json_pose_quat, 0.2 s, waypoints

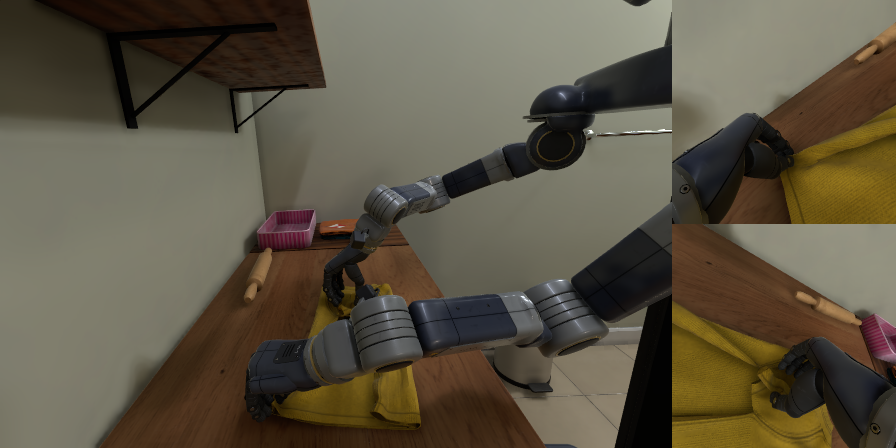R 552 -110 39, -10 4 -99, 93 -36 -11, 36, tips 15 21 124, 21 72 125, 4 72 125, -13 72 122, -27 74 109. L 654 144 27, 27 -22 -94, -94 15 -31, 0, tips 15 -40 125, 21 -52 126, 6 -51 126, -12 -47 122, -28 -49 109. Base. Camera 521 521 394, 7 -96 -27, -100 -6 -5
{"right": {"position": [0.552, -0.110, 0.039], "rotation": [0.048, -0.824, -0.563, 0.031], "gripper": 0.036, "thumb": [0.015, 0.021, 0.124], "index": [0.021, 0.072, 0.125], "middle": [0.004, 0.072, 0.125], "ring": [-0.013, 0.072, 0.122], "little": [-0.027, 0.074, 0.109]}, "left": {"position": [0.654, 0.144, 0.027], "rotation": [0.034, -0.627, 0.759, -0.174], "gripper": 0.000, "thumb": [0.015, -0.040, 0.125], "index": [0.021, -0.052, 0.126], "middle": [0.006, -0.051, 0.126], "ring": [-0.012, -0.047, 0.122], "little": [-0.028, -0.049, 0.109]}, "base": [0.000, 0.000, 0.000]}

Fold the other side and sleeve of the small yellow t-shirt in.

{"right": {"position": [0.544, -0.101, 0.040], "rotation": [0.071, -0.830, -0.551, 0.047], "gripper": 0.035, "thumb": [0.015, 0.022, 0.124], "little": [-0.027, 0.075, 0.109]}, "left": {"position": [0.654, 0.144, 0.028], "thumb": [0.021, -0.082, 0.100], "index": [0.019, -0.029, 0.115], "middle": [0.005, -0.037, 0.119]}}
